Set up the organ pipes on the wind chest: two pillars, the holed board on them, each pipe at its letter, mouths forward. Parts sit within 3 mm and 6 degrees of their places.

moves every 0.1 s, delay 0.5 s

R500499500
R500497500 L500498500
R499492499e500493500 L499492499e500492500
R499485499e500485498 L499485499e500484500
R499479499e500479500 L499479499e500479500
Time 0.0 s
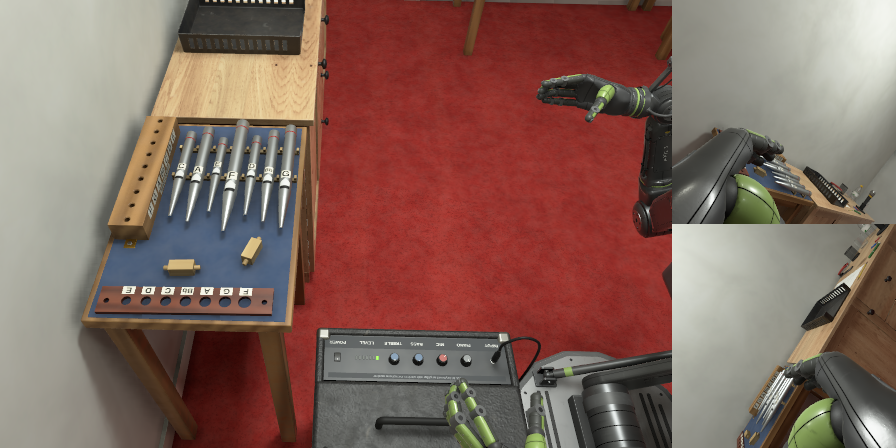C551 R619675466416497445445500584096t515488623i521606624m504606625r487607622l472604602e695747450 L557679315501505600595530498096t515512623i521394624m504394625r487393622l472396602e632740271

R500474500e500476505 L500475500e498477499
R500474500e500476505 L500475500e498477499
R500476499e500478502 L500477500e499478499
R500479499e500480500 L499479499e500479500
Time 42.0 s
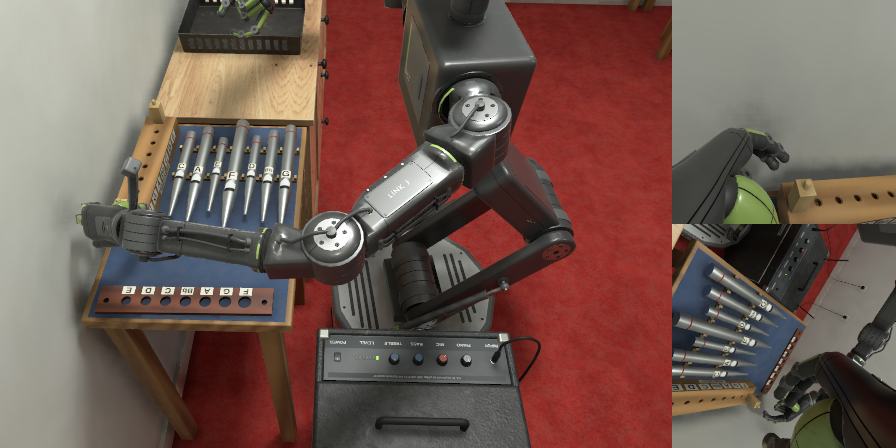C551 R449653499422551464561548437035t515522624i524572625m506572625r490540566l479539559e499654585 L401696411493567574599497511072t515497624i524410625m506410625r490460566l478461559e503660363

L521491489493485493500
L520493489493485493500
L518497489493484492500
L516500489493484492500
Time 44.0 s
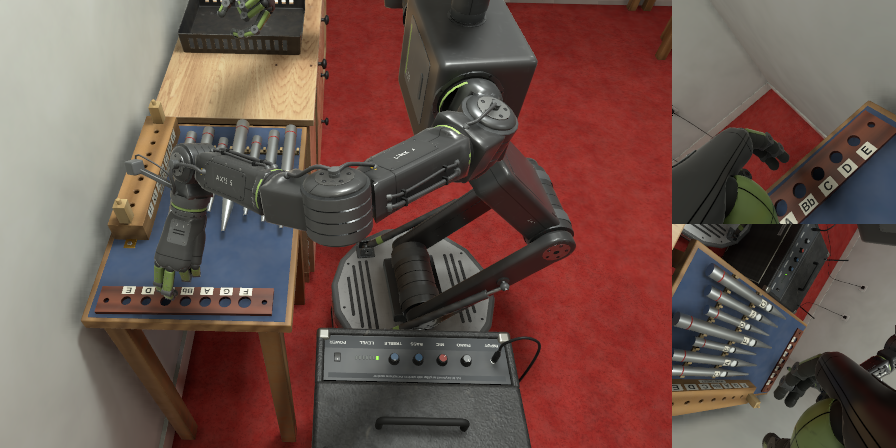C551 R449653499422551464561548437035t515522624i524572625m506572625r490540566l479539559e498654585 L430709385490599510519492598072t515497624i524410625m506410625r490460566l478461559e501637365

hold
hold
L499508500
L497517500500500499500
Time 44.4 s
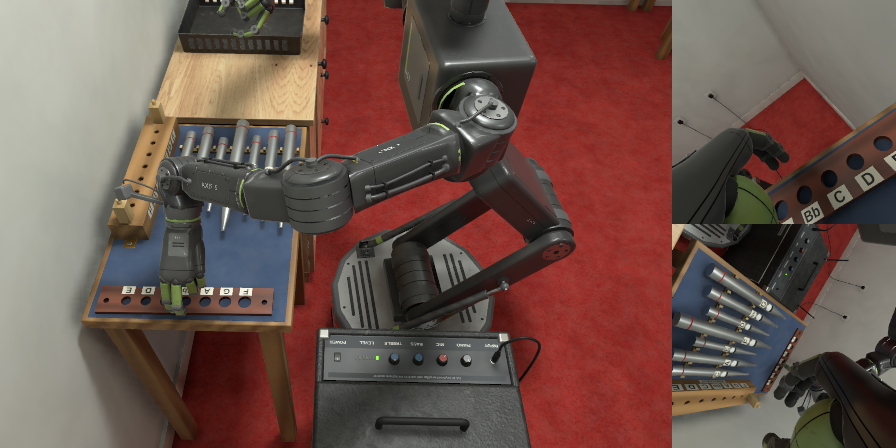C551 R449653499422551464561548437035t515522624i524572625m506572625r490540566l479539559e498654585 L430717381498600500501500600072t515497624i524410625m506410625r490460566l478461559e495641373

L498519501
L500516501
L501509500
hold
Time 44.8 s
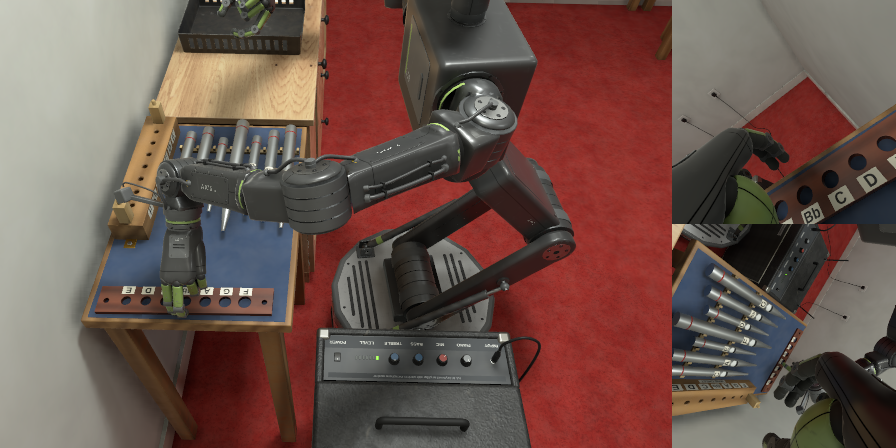C551 R449653499422551464561548437035t515522624i524572625m506572625r490540566l479539559e498654585 L431718381499600500501500600072t515497624i524410625m506410625r490460566l478461559e495642373

hold
hold
Lt500494500i500506500m500506500
Lt500489500m500511500
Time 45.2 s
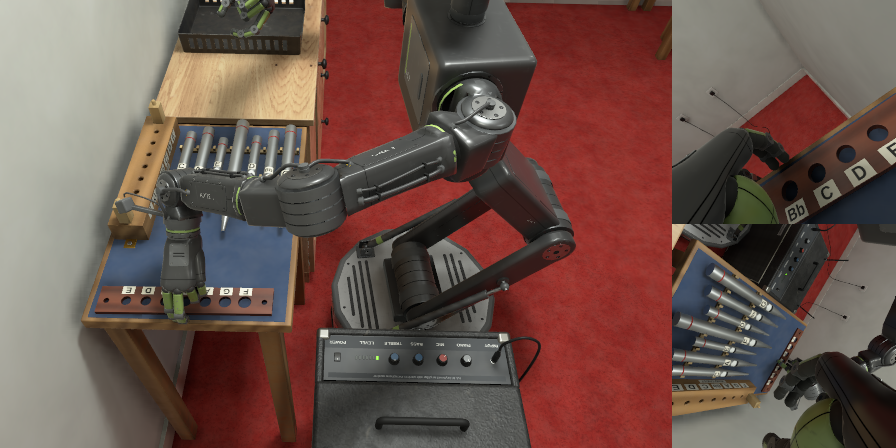C551 R449653499422551464561548437035t515522624i524572625m506572625r490540566l479539559e498654585 L430726381500600500501500600072t515497624i524410625m506410625r490460566l478461559e493647375

Li500506500
Lt500495500i500506500m500505500
Lt500495500m501500500
Lm500499500
Lt500499500i500501500m500501500
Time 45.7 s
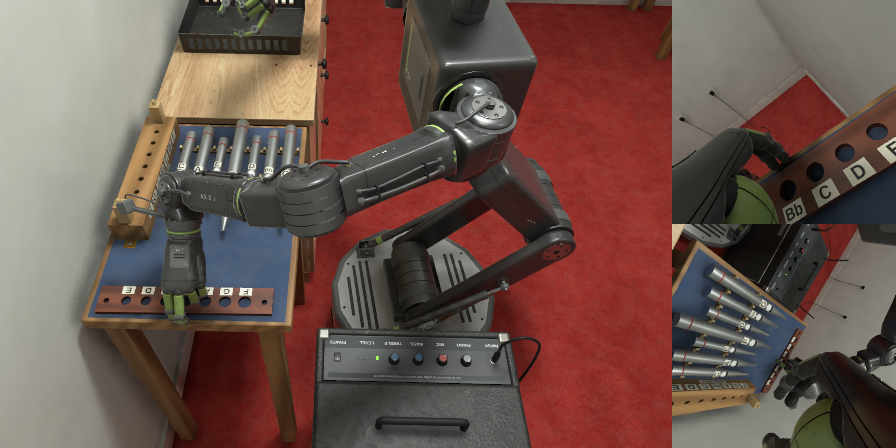C551 R449653499422551464561548437035t515522624i524572625m506572625r490540566l479539559e498654585 L430726381499600500500500600071t515496624i524411625m506410625r490460566l478461559e493647375

Lt501485499i499507500m500508499r500500499l501500499
Lt502471495i499514498m500514497r500500497l501500497
Lt503462491i498518497m500517496
L502499498t502468494i499514498m499512497r500500497
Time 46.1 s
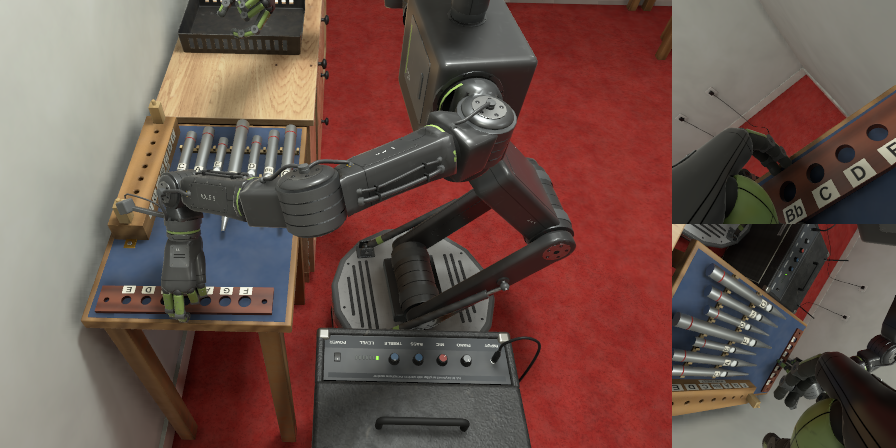C551 R449653499422551464561548436035t515522624i524572625m506572625r490540566l479539559e498654585 L430726381499600500501500600057t515490624i524419625m506418625r490460566l478461559e493647375

L502489498499500500500t502473495r500500497l501500498
L502478498t501480497i500510499m500509498l501499498
L501469499500501501500t501485498i500508499m500507499r500500497l500500498e504482496
L501466500500502500500t501489499i500506500m500505500r500500497l500500498e504481497
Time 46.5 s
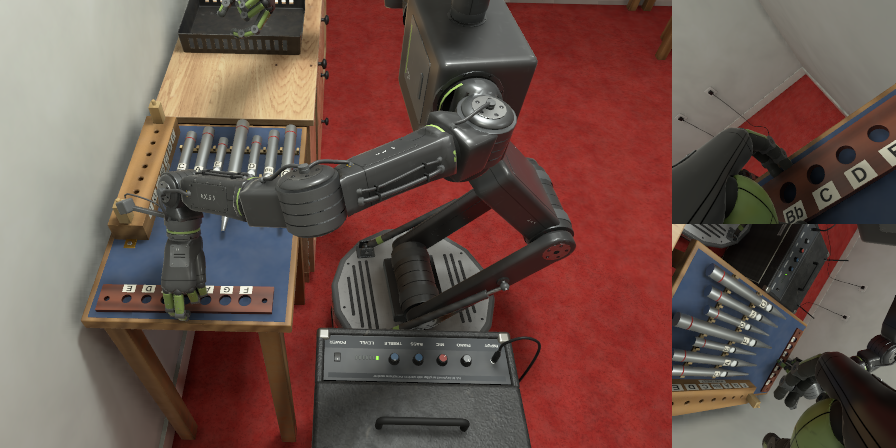C551 R449653499422551464561548436035t515522624i524572625m506572625r490540566l479539559e498654585 L430726382499600500501500600052t515488624i524422625m506421625r490460564l479461557e493647375

L501459501500505500500t501491500i499505500m500504500l500500498e507477495
L501455502500508500500t501493500i499504500m500503500r500499498l500499498
L499456508500512500500t501494500i500503500r500498500l500499500
L497463517500515500500i500504499
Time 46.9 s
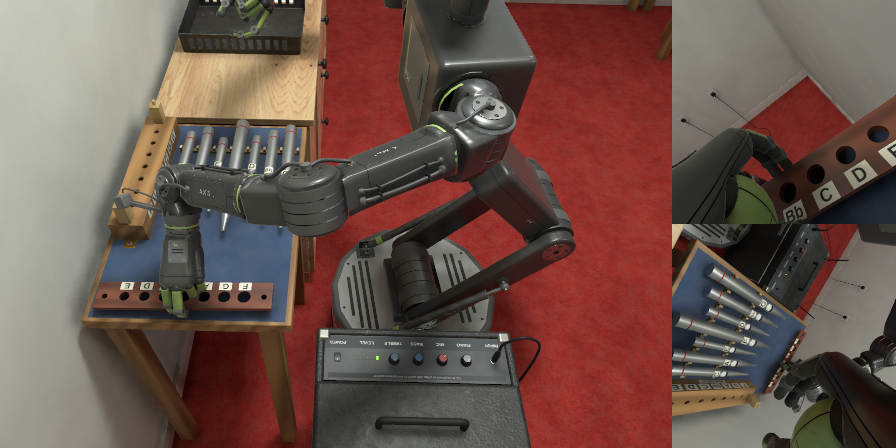C551 R449653499422551464561548437035t515522624i524572625m506572625r490540566l479539559e498654585 L430720381499600500501500600052t515488624i524421625m506421625r490460561l479460555e494645374

L496475524500517500500t500490499i500505499m500504499
L495486530500518500500t500489499i499506499m500505499r499499499l500499499
L495492532500518500500t500488499r499499498e495493510
L494493533500517500500l500499498e495493511
